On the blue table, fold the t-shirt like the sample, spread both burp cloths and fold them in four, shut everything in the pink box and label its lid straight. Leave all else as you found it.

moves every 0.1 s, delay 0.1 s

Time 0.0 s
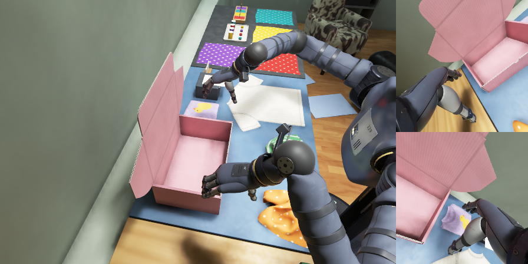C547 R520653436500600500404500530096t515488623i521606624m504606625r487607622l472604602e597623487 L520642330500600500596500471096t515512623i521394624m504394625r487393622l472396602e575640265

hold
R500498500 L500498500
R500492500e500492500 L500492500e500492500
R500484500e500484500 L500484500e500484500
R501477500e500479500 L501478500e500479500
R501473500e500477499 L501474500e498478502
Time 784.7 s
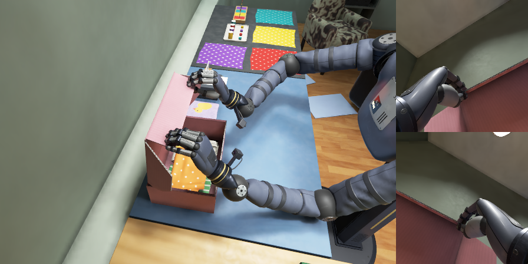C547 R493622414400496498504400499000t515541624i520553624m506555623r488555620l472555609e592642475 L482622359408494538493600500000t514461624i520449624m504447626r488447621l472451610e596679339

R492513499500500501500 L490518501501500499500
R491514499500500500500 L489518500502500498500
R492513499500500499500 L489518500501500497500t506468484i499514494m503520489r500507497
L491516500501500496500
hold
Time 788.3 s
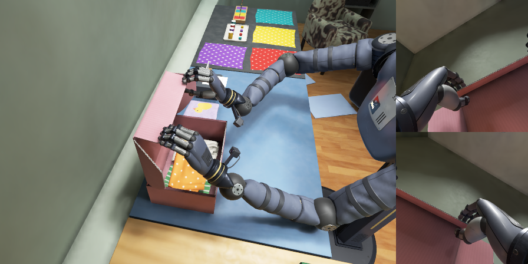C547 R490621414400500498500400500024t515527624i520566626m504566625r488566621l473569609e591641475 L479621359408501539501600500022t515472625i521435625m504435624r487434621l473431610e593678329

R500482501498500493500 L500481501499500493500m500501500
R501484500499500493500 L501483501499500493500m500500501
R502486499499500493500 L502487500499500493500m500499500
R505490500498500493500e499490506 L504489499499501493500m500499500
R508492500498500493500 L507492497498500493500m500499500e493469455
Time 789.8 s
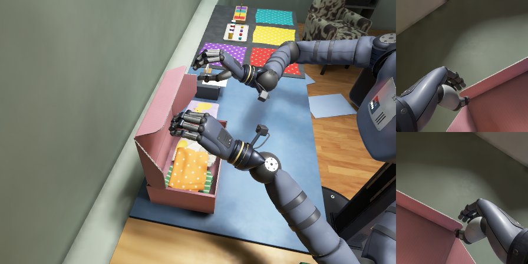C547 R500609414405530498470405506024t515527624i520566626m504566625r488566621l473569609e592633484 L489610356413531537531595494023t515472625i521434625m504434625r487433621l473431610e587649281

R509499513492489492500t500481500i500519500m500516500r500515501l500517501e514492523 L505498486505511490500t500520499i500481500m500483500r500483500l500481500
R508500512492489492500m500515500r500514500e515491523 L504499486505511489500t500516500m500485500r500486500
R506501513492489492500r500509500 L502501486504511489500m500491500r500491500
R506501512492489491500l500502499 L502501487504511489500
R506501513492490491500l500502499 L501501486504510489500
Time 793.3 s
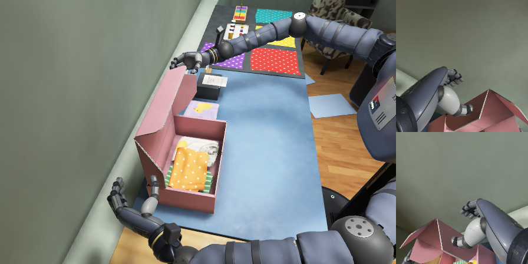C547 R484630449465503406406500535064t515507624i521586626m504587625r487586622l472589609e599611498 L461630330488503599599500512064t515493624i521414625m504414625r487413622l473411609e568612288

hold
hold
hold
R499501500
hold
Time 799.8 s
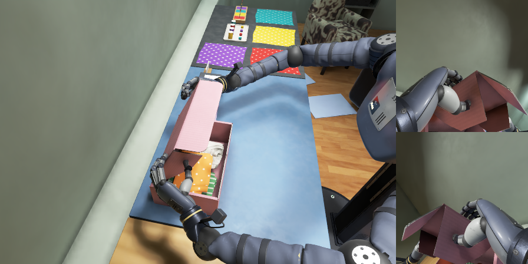C547 R497638420471500404412462527052t515513624i521580625m504581625r487581622l473585610e603642492 L484638350503497600593538499046t515482624i521422626m504421625r487417622l473412609e574624281

Rt500493500r500504500l499504499
Rt501496500 Ll500499500
Rl499502499 Lt500501500
Ri500501500m500501500r500501500l500501499
Rl500500499 Lt500501500i500500499m500501500
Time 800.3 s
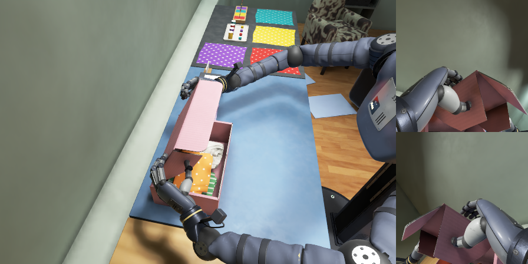C547 R497638420471500404412462527063t515506624i521584625m504584625r487585621l473585610e603641492 L484638350503497600593538499048t515485625i521422626m504421625r487417622l473412609e574624281

Rm500501500l501500500 Lt500504500i500497500m500498500r500499500
Rt501500500l499505498 Lt500506500i500494500m500495500r500498500
R500500500t500501500 Lt500506500i500495500m500495500
Lt500505500i500496500m500497500
Rt500502500l500500499 Lt500504500r500499500
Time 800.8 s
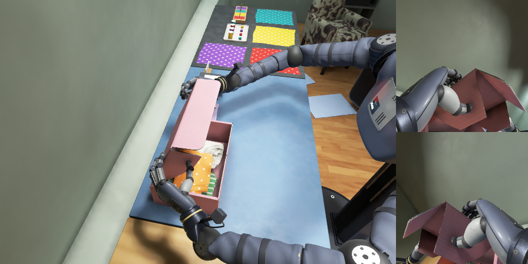C547 R497638420471500404412462527063t516507624i521585625m504585625r487586621l473584610e603641492 L484638350503497600593538498061t515490625i521415625m504415626r487414622l473412609e574624281

hold
Rl499504499 Li499501500
Rt499501499 Lt500499500i499500500m500501499l500503500
Lt500490500i500504500m500503499r500501500l500505500
Rt499501500l500501499 Lt501482499i500508500m500505499r500502500
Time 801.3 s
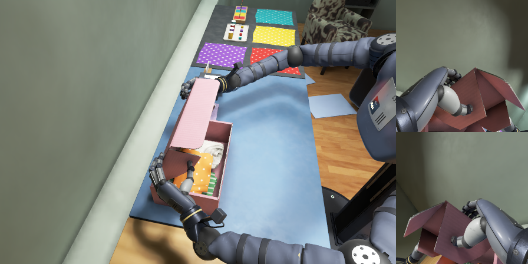C547 R497638420471500404412462527062t516508624i521585625m504585625r487586621l473585610e603641492 L484638350503497600593538498064t515493625i521413626m504413625r487413622l473414610e574624281

Rt499501500 Lt501478497i500511499m500507499r500503500
Lt501489499i500507500m500504500
Rt499501500l499505498 Lt500494499i500509499m500508500l500507500
Rt499501501 Lt499500500r500501500l500508500
Lt499502501i499506500
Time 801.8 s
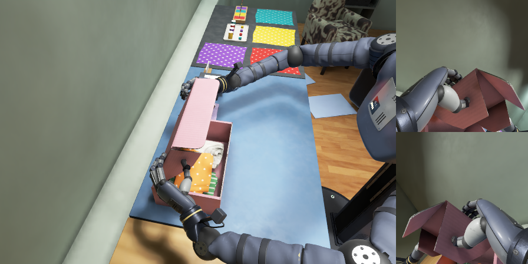C547 R497638420471500404412462527062t515508624i521585625m504585625r487586621l474583611e603641492 L484638350503497600593538498041t516475623i521420625m504420625r487416622l473420609e574624281

Lt500504501i499503500m500503500l500499500
Rl500500499 Lt500504500i500501500l499500500
Rl499504499 Lt500504500m500501500l499499500
Li500501500l500499500
Lt500503501i499500500l500499500
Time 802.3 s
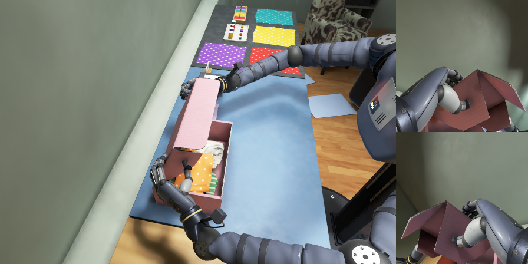C547 R497638420471500404412462527062t515508625i521585625m504585625r487586621l474584611e603641492 L484638350503497600593538499043t515480624i521422625m504422625r487416622l472422609e574624281

Rl500501499
R502502499500500502500l500501499 L502502501500500501500t500502500m500501500l500499500
R505504498501500503500l500500499 L504505500500500503500
R506506498501500504500t500500499l499500500 L506506500501500504500i501501500
R506506499500500505500l499505499 L506506500501500504500
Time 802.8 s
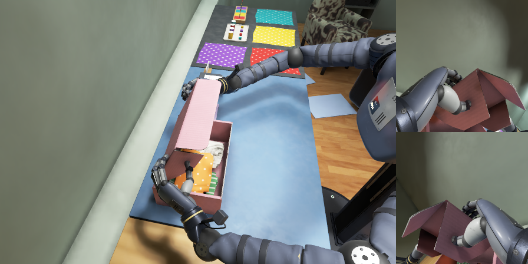C547 R498639419471500404413459527061t515509625i521585625m504585625r487586621l474583611e603643492 L485639350503497600592540499047t516483624i520420625m504421626r487416622l473420609e575625281

R506507498500500504500 L506507499501500504500l500499500
R506507498501500504500l499505498 L505507499501500504500t499501500
R506507498501500504500 L505507500501500504500
R506506498500500504500 L505507499501500504500l500499500
R506507498500500505500t500499501 L506507499501500505500
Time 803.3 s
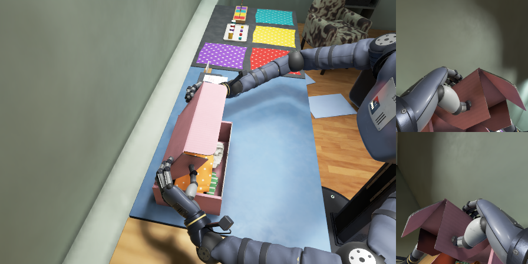C547 R502643419471498404416452526061t515509624i521585625m504585625r487586621l473585610e605647491 L488642349503495600588547499049t516484624i522420625m505420626r487416622l473419609e575628281

R506507498501500506500 L506507499500500505500
R506507498501500505500 L505507499501501505500
R505508498501500505500l498503499 L505508499501501506500l500499500
R505508498501500506500l498504498 L506508499501500506500
R505508498501500506500l498504498 L506507499501500506500
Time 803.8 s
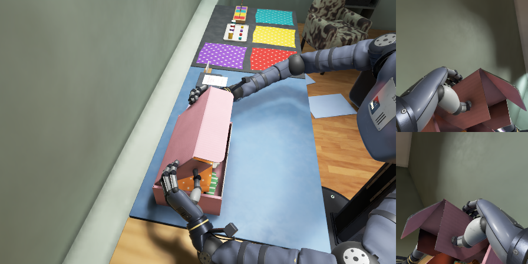C547 R505647418471497404422443525062t515508625i521585625m504586625r487586621l474586610e607650490 L491646349505495600583556499049t515484624i522421625m505420626r487416622l473418609e575632283

R505508499501500505500l498504498 L505507499501501506500
R505507499501500505500l498504498 L505507499501501506500
R505507499501500506500l498504497 L505508499501500505500
R505508498501500506500r500498501l497506497 L505508499501500505500
R505508498501500505500t501501499l499502499 L505507499501501506500
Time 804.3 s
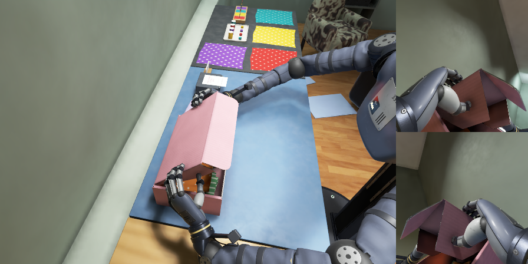C547 R508650417471496404429434524063t515508625i521585625m504586625r487587621l472589609e607653488 L494649348506494600576565499049t514485624i522421625m505420626r487416622l473418609e575635285

R505507499501500505500l501499501 L505508499501501506500
R505507499501500506500l502496502 L505507499500500505500
R505507499500500505500l501497501 L505507499500500505500
R504505499500500503500r500497499 L504505499
Rm500498499 L502502500501500501500
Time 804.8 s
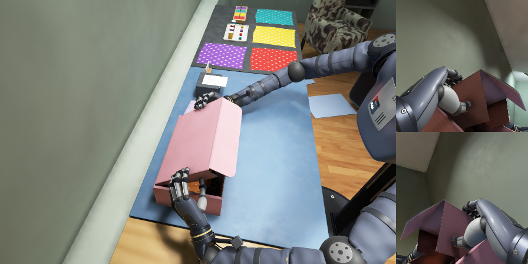C547 R510654417472495404436427523063t515508624i521585625m504586625r487587622l473588609e607656485 L496653347508494600569573499050t514485624i522421625m505420626r487416622l473418609e574639288

Rt501501501
Rr500497500 L500500500500500500500
R500500500500500500500m500499500r500497500
hold
R501500501r500497500
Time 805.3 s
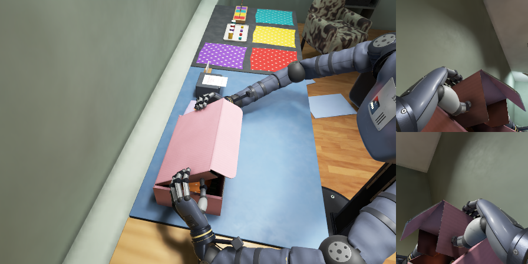C547 R510655417472495404436426523062t515508625i521585625m504585625r487586622l472588609e607656485 L496653347508494599568573499050t514485624i522421625m505420626r487416622l473418609e574640289

R503496513503496498500
R505491527508492496500r500496500
R506488529510493494500
R506487520510497493500t500501500m500501500r500501500
R507486511511502493500r500503500
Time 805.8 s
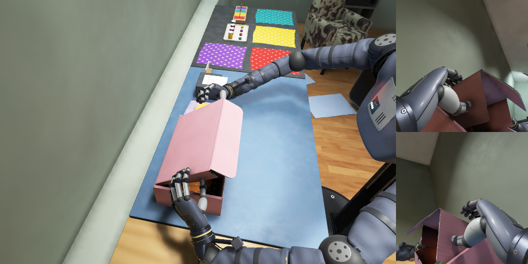C547 R513651426480507402430429509061t516509625i521585625m504585625r487583622l472588609e608648494 L496653347508494599568573499050t515485624i522421625m505420626r487416622l473418609e574640289

R508484507512506493500t499500499
R510484506511507492500
R512484504511507492500t500499500
R512483502511508492500
R513482501511508492500
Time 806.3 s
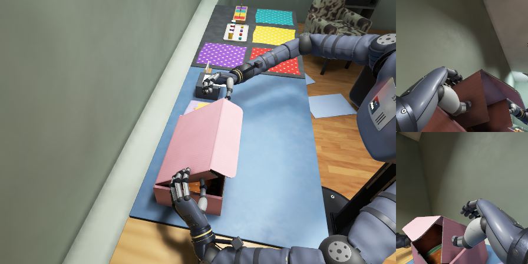C547 R518644430473531409421439503062t515508624i521585625m504585625r487586622l472588609e617636508 L496653347508494599568573499050t515485624i522421625m505420626r487416622l473418609e574640289

R512483500511507492500
R511485499512507492500
R509486498512508492500
R508486498511508492500
R506486495512507493500
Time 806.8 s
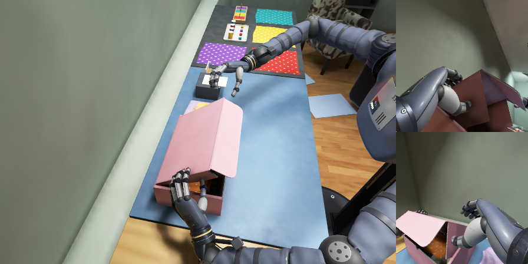C547 R523636430466553422413451504062t515508624i521585625m504585625r487586622l472588609e623620515 L496653347508494599568573499050t515485624i522421625m505420626r487416622l473418609e574640289

R504487492513506493500
R502487487513506493500
R501487483513507493500
R500487479513507493500
R499488477514506494500
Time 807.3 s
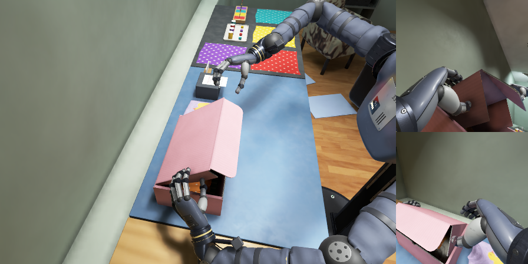C547 R525630424466574442408462506062t515508624i521585625m504585625r487586622l472588609e618601513 L496653347508494599568573499050t515485624i522421625m505420626r487416622l473418609e574640289

R498489474514506494500e474466474
R497490473513507493500
R496491472513507493500
R496493471513506493500
R495495471512506494500
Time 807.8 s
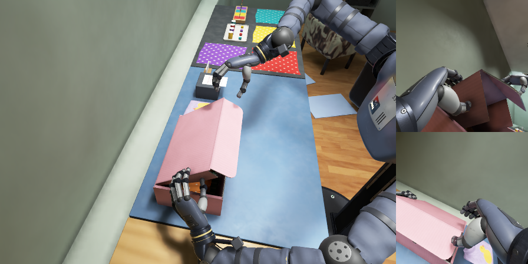C547 R524626411470589466404472509062t515508624i521585625m504585625r487586622l472588609e604584497 L496653347508494599568573499050t515485624i522421625m505420626r487416622l473418609e574640289

R493497471512506493500e478476454
R491500467511505492500e478480450
R490502462509504492500e478488447
R489504459508504492500e479496445
R488506459507504492500e482500443
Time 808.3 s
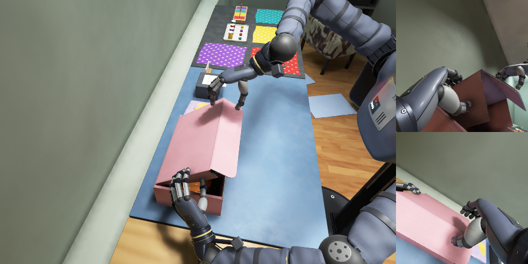C547 R520626394482598487402484514062t515508624i521585625m504585625r487586622l472588609e591574472 L496653347508494599568573499050t515485624i522421625m505420626r487416622l473418609e574640289

R489509465507504492500
R492512473508504492500
R495519484506503494500e488522472
R497525494e487532492
R498519500e491524501
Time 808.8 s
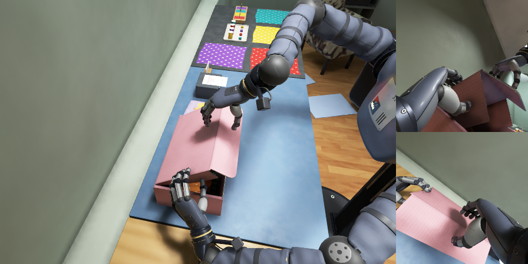C547 R516633379495600500402495519062t515508624i521585625m504585625r487586622l472588609e583579446 L496653347508494599568573499050t515485624i522421625m505419626r487416622l473418609e574640289

R499507502500500500500
hold
R501500499
hold
hold
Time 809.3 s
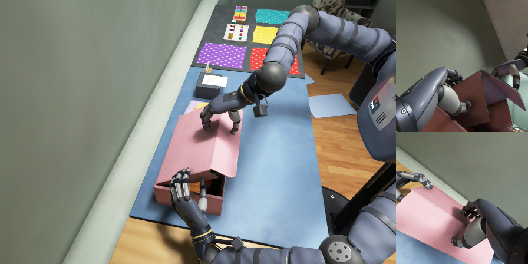C547 R516637379495600501402495519062t515508624i521585625m504585625r487586622l472588609e581585446 L496653347508494599568573499050t515485624i522421625m505420626r487416622l473418609e574640289

R499505501
R499510500e497510501
R500510500501500502500e497512502
R500508500501500504500e498511504
R501506500501500507500e497513504
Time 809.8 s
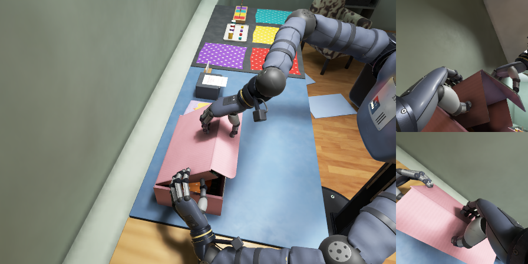C547 R515640379493600501402493518062t515508624i521585625m504585625r487586622l472588609e580588447 L496654347508494599568573499050t515485624i521421625m505420626r487416622l473418609e574640289

R501505500502500509500e497515505
R501504500502500511500e497515504
R501504501502500511500t500501500e498515506 Ll500499500
R501505501502500511500e498516505
R501505501502500511500e497519502
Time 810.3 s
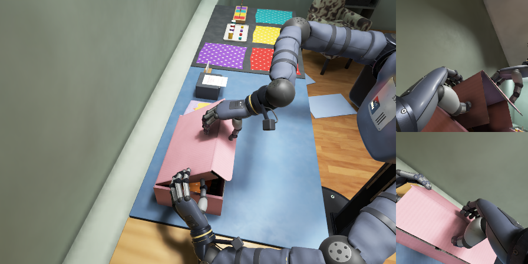C547 R515642380476597504405476518062t515508624i521585625m504585625r487586622l472588609e579595449 L497654347508494599568573499049t514486624i521421625m504421626r487416622l473417609e574640289

R500506500502500511500e498520503
R500506500502500511500e498520500 Lt501505500i500494500m500493500r500498500l500496500
R500506501503500511500e499516501 Lt501498500i499500500m500501500r501500500l500499500
R500505501502500510500e499513499 Lt501503500i500498500m500497500r500501500
R500504500501500506500e499509498 Lt501505500i500496500m500496499r500499500l500498500
